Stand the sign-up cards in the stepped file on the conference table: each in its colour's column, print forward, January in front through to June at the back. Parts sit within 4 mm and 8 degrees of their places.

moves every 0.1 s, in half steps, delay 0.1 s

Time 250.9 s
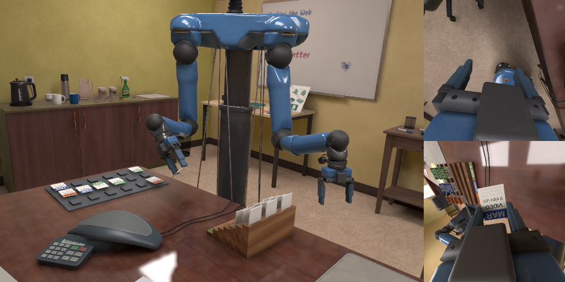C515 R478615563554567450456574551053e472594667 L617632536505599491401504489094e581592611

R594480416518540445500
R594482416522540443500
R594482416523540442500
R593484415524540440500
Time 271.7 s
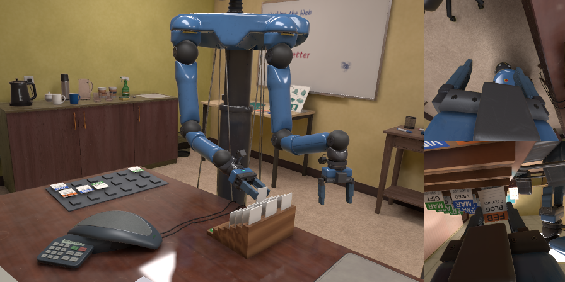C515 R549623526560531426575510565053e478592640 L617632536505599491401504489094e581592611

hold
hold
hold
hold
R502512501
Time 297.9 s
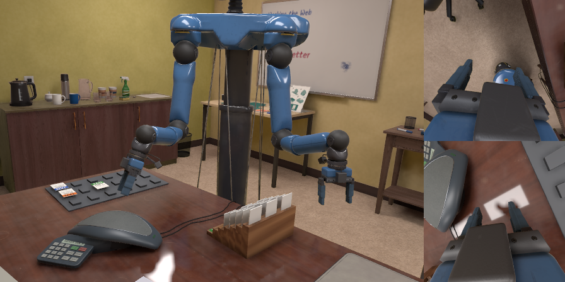C515 R417632544467589469464519592061e463592638 L617632536505599491401504489094e581592611

R379510553509562492500
R379510553509566492500
R381510554509570492500
R384510556510576490500
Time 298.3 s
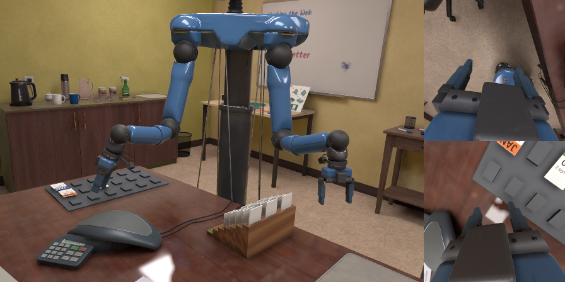C515 R387635557464593495520512597061e450587628 L617632536505599491401504489094e581592611

R388510554511580489500
R398510549510574490500
R410512543509566492500
R429518535505546494500
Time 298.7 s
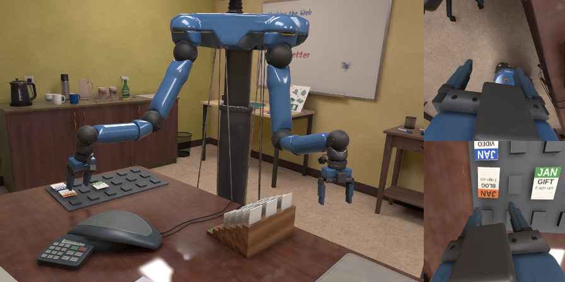C515 R367637567475595518565503576061e436578619 L617632536505599491401504489094e581592611

R447522525502522497500
R470522515
R489514504
R498508499499500502500
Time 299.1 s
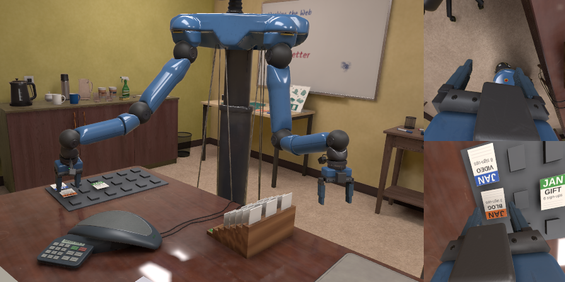C515 R357642572480595524577500564061e424568613 L617632536505599491401504489094e581592611

R501502498
R501502498500500500500
hold
hold
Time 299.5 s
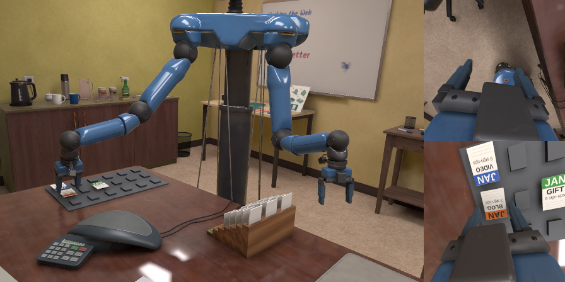C515 R357643572480595524577500564061e424568613 L617632536505599491401504489094e581592611

R503500500
R503504500
R503512500
R503518500
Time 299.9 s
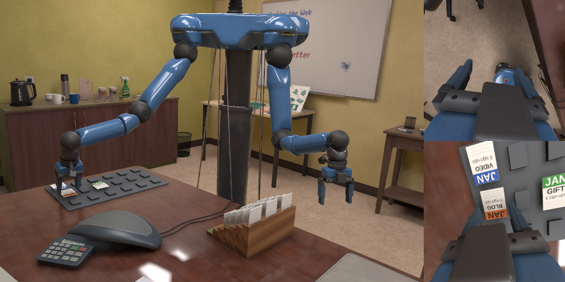C515 R357644572480595524577500564061e423567613 L617632536505599491401504489094e581592611

R502520501
R500516500500500500488
R500510500
R500504500
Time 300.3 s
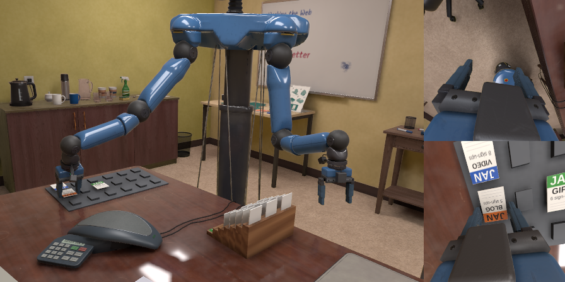C515 R358647572480595524577500564061e423566612 L617632536505599491401504489094e581592611

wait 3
R500500500500500500495
hold
hold
R500488500
R504476498498500499500
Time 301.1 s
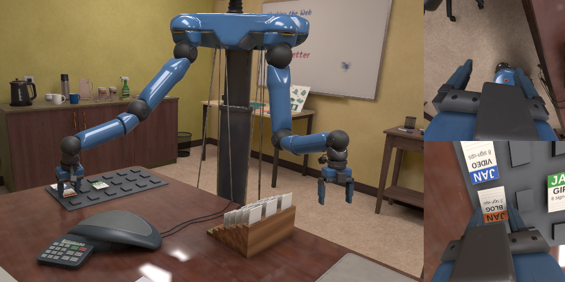C515 R358647572480595524577500564053e423566612 L617632536505599491401504489094e581592611

R531470494492500494500
R563466488486500489500
R588468483480498484500
R614474475470498476500
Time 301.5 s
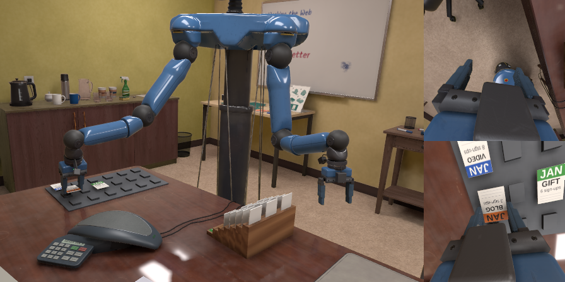C515 R364642570484597518577501564053e429573616 L617632536505599491401504489094e581592611

R629480472467496474500
R632484472469496475500
R633486470471498475500
R635486471473498476500
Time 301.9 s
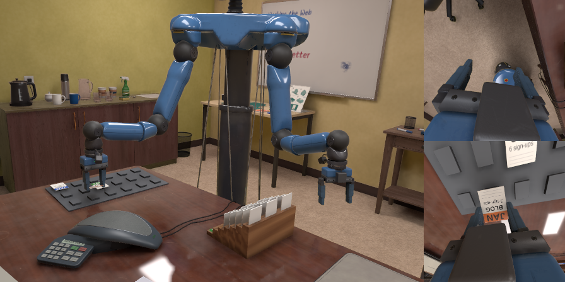C515 R394636563503600492575503566053e446586630 L617632536505599491401504489094e581592611

R634486473475498480500
R632488475476498481500
R634488473478498480500
R634486473478498480500
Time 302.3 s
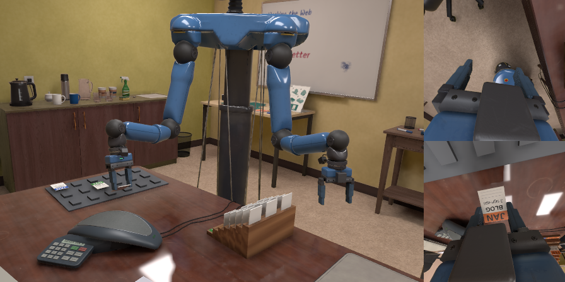C515 R420634558515596477575504566053e455590637 L617632536505599491401504489094e581592611

R632486475476498481500
R631488473478498483500
R632488475478498483500
R632486475478498483500
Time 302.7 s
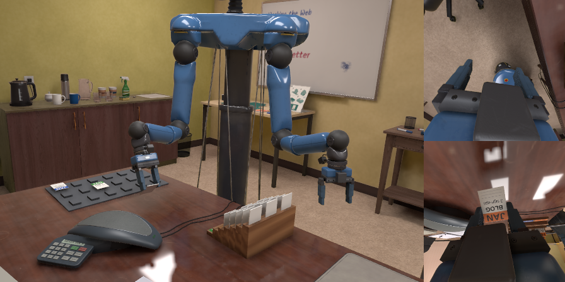C515 R452630552529587460574506567053e466594649 L617632536505599491401504489094e581592611

R632486475478498480500
R631486473478498480500
R631488473476498481500
R631488473476498481500
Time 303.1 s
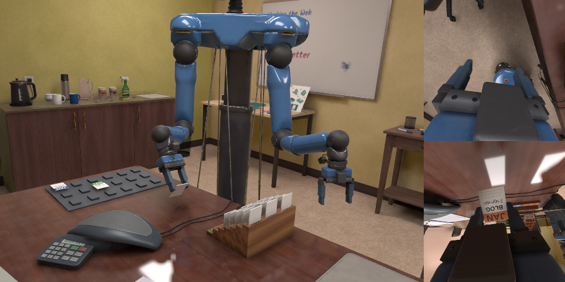C515 R481627546541575447574507567053e469594656 L617632536505599491401504489094e581592611

R631488473475498480500
R632486475473498479500
R632488475472498478500
R631490473469498475500
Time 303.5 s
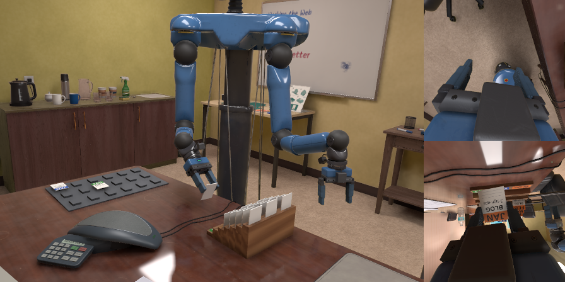C515 R510625540551557435574509566053e469594657 L617632536505599491401504489094e581592611

R626492472470498476500
R619496472473498479500
R602504474481498485500
R575516476
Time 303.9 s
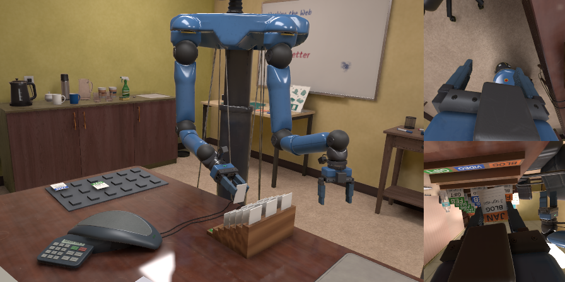C515 R534623535559535427575510566053e471594652 L617632536505599491401504489094e581592611

R545520482
R519518492
R504510498
R497504500
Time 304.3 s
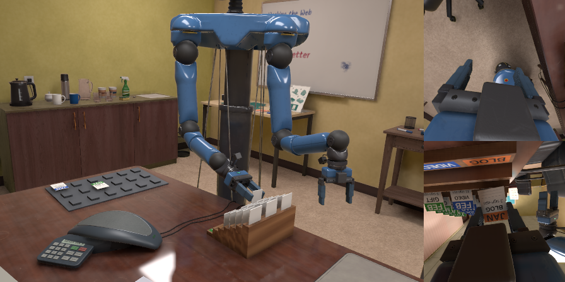C515 R545627531560531426575511566053e476593645 L617632536505599491401504489094e581592611

hold
hold
hold
R500510500
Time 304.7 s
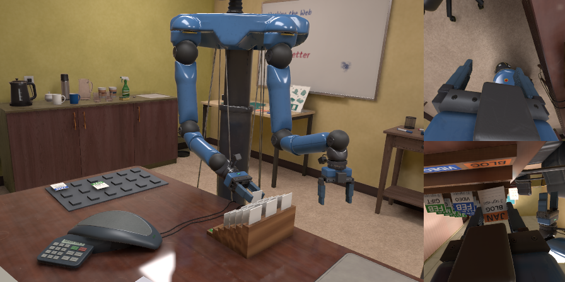C515 R545627531560531426575511566053e475593645 L617632536505599491401504489094e581592611

R502520501
R502520501501500498500
R502514501502500497500
R498516499505500494500
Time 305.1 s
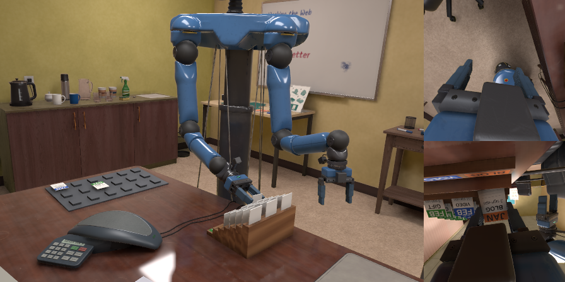C515 R545632531560531427575509566053e476593644 L617632536505599491401504489094e581592611

R495520496507500491500
R495518496507500491500
R497516498506500492500
R497512500
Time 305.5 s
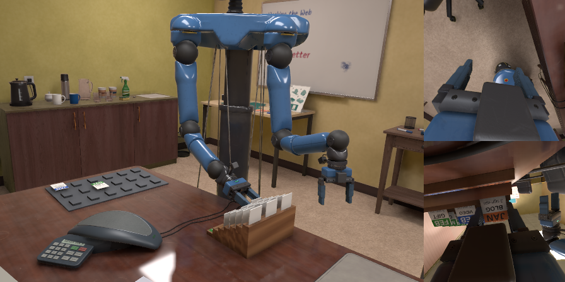C515 R545635530562531428575502566053e476592642 L617632536505599491401504489094e581592611

R499506502
R500502500
hold
hold
R500500500500500500510
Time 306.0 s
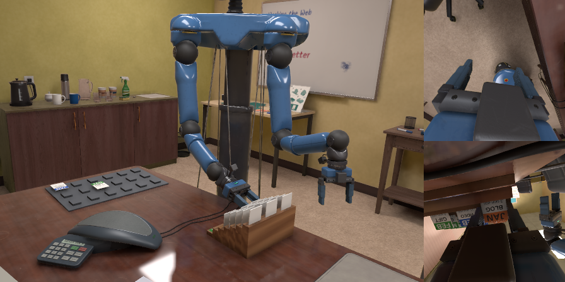C515 R544636530563531428575500566053e476592641 L617632536505599491401504489094e581592611

R500500500500500500508
hold
hold
hold
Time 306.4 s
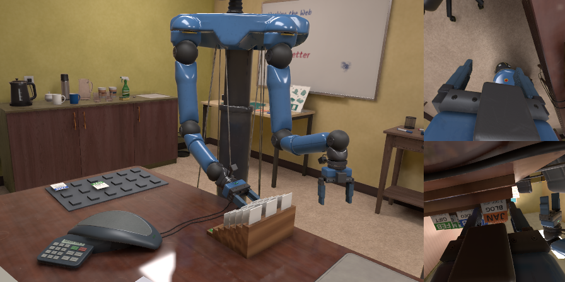C515 R544636530563531428575500566061e476592641 L617632536505599491401504489094e581592611

hold
hold
hold
R494494508
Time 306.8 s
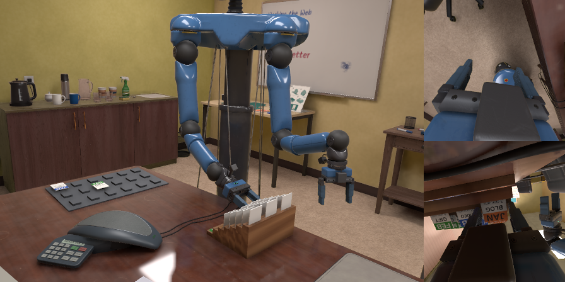C515 R544636530563531428575500566061e476592641 L617632536505599491401504489094e581592611

R481488518502500501500
R451482530506500505500
R419478538513500510500
R395486542521498519500
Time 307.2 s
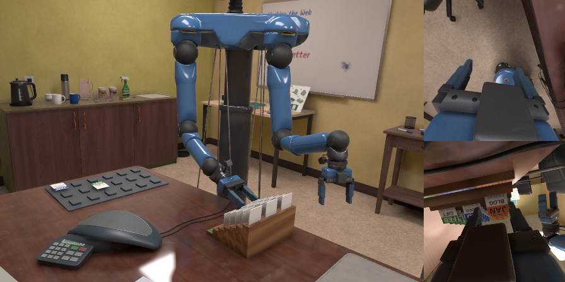C515 R534633536561537430575500566061e472594651 L617632536505599491401504489094e581592611

R379496540530500526500
R372504536532502528500
R371506534530500526500
R373506535529500525500
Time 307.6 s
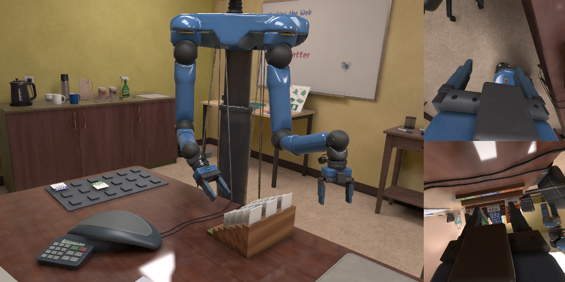C515 R506633545551563442575500566061e469594659 L617632536505599491401504489094e581592611

R374504533525500523500
R373504532524498521500
R371502531522498520500
R373502532521500519500
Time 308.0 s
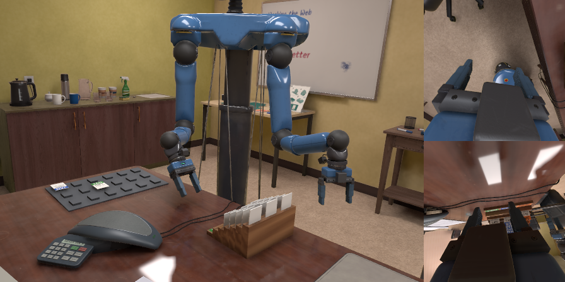C515 R478634552540580455575500566061e469594657 L617632536505599491401504489094e581592611

R373504532521500519500
R371504531521498519500
R371504531521498519500
R371504531521500519500
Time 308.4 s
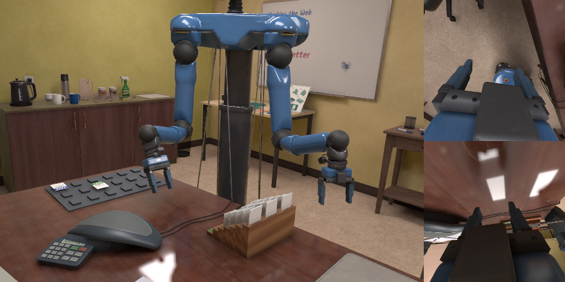C515 R449635560528590468575500566061e466594651 L617632536505599491401504489094e581592611

R371502531521500519500
R370502532521498519500
R370504532521498519500
R371504531521498519500
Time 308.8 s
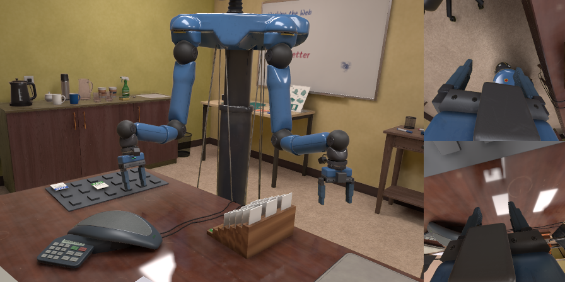C515 R421635567515597482575500566061e457592642 L617632536505599491401504489094e581592611

R371502531521498519500
R368502531521498519500
R368502531522498520500
R368502531524498521500
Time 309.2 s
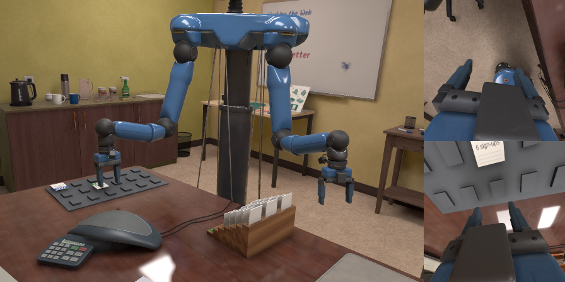C515 R396636574503600496575500566061e449589635 L617632536505599491401504489094e581592611

R368502531525500523500
R367502533529498525500
R367502533529498528500
R374504530527498527500
